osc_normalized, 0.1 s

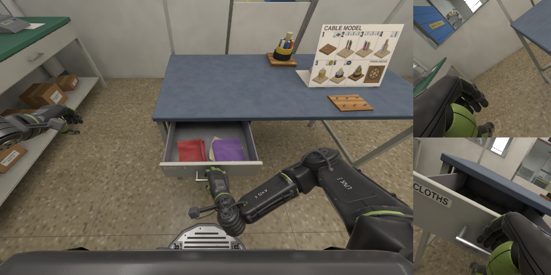R 339 -3 708, 36 25 -90, 93 1 37, 33, tips 15 23 124, 21 71 126, 4 71 126, -13 71 122, -28 73 109. L 455 457 918, 30 5 -95, -94 -16 -30, 25, tips 15 -27 124, 21 -67 125, 4 -67 125, -13 -68 121, -27 -70 109. Base. Head 0 52. Camera 96 2 1313, 62 0 -79, 0 -100 0

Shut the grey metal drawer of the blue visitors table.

[0.000, 0.000, 0.000, 0.000, 0.000, 0.000, 0.31, 0.000, 0.000, 0.000, 0.000, -0.010, 0.000, 0.000, -0.006, 0.000, 0.000, -0.006, 0.000, 0.000, 0.000, 0.000, 0.000, 0.000, 0.000, 0.000, 0.000, 0.000, 0.48, 0.000, 0.000, 0.000, 0.000, 0.000, 0.000, 0.000, 0.000, 0.000, 0.000, 0.000, 0.000, 0.000, 0.000, 0.000, 0.000, 0.000, 0.000, 0.000, 0.000]
